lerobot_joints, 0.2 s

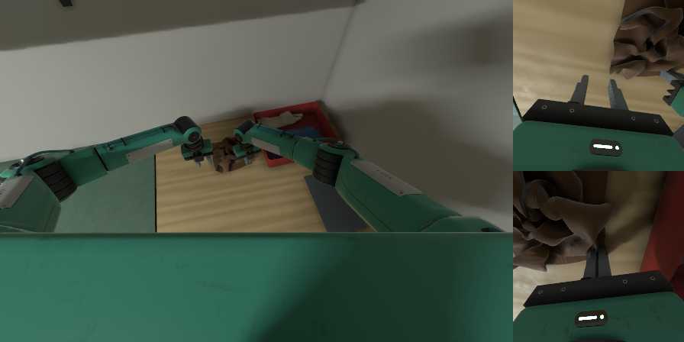R joints 54 -4 -85 40 61 -68 24, 637 41 14, 0 0 -100, 41 -91 0, 3. L joints 52 39 -79 88 62 -73 63, 577 221 94, 1 -5 -100, 24 -97 5, 37. Torso joints 822. Base. Head 0 60. Camera 123 2 816, 50 0 -87, 0 -100 0
{"right_j1.pos": 54.5, "right_j2.pos": -3.9, "right_j3.pos": -85.2, "right_j4.pos": 40.1, "right_j5.pos": 60.7, "right_j6.pos": -67.7, "right_j7.pos": 24.4, "right_grip.pos": 2, "left_j1.pos": 51.9, "left_j2.pos": 39.2, "left_j3.pos": -79.0, "left_j4.pos": 87.8, "left_j5.pos": 62.3, "left_j6.pos": -73.0, "left_j7.pos": 63.1, "left_grip.pos": 33, "t1.pos": 822.1, "forward.pos": 0.0, "left.pos": 0.0, "turn_left.pos": 0.0, "pan.pos": -0.1, "tilt.pos": 59.9}

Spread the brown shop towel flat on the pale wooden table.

{"right_j1.pos": 54.4, "right_j2.pos": -3.6, "right_j3.pos": -85.2, "right_j4.pos": 40.6, "right_j5.pos": 60.6, "right_j6.pos": -67.9, "right_j7.pos": 24.6, "right_grip.pos": 3, "left_j1.pos": 51.9, "left_j2.pos": 39.3, "left_j3.pos": -79.0, "left_j4.pos": 87.8, "left_j5.pos": 62.3, "left_j6.pos": -73.0, "left_j7.pos": 63.1, "left_grip.pos": 33, "t1.pos": 822.0, "forward.pos": 0.1, "left.pos": -0.2, "turn_left.pos": 0.0, "pan.pos": 0.0, "tilt.pos": 60.0}
